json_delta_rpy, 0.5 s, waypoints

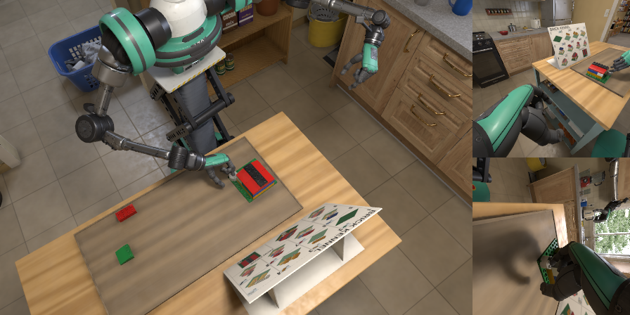R 433 -177 936, 59 8 -80, -17 98 -3, 25, tips 15 18 125, 14 73 124, 7 43 74, -10 40 66, -21 39 59. L 475 373 1061, -28 -50 -82, -87 49 0, 38, tips 15 -10 124, 15 -84 125, 6 -43 74, -10 -40 66, -21 -39 59. Base. Camera 892 -485 2014, -40 31 -86, 66 75 -4

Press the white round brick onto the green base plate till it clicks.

{"right": {"position": {"x": 1.5, "y": -1.4, "z": 10.5}, "rotation": {"roll": -1.5, "pitch": 1.2, "yaw": 0.0}, "grip": 0.29, "thumb": {"thumb_x": 0.1, "thumb_y": -0.3, "thumb_z": 0.0}, "index": {"index_x": 2.4, "index_y": 6.2, "index_z": 2.3}, "middle": {"middle_x": -0.1, "middle_y": 0.1, "middle_z": 0.2}, "ring": {"ring_x": -0.1, "ring_y": 0.0, "ring_z": -0.4}, "little": {"little_x": -0.3, "little_y": 0.0, "little_z": -0.7}}, "left": {"position": {"x": 2.5, "y": -0.9, "z": -0.6}, "rotation": {"roll": -0.3, "pitch": 0.0, "yaw": 0.0}, "grip": 0.41, "thumb": {"thumb_x": 0.0, "thumb_y": -0.1, "thumb_z": 0.0}, "index": {"index_x": 0.0, "index_y": -0.1, "index_z": 0.0}, "middle": {"middle_x": 0.0, "middle_y": 0.0, "middle_z": 0.1}, "ring": {"ring_x": 0.2, "ring_y": 0.4, "ring_z": -0.6}, "little": {"little_x": 0.0, "little_y": -0.3, "little_z": 0.0}}, "base": {"forward": 0.1, "left": -0.1, "turn_left": 0.0}}
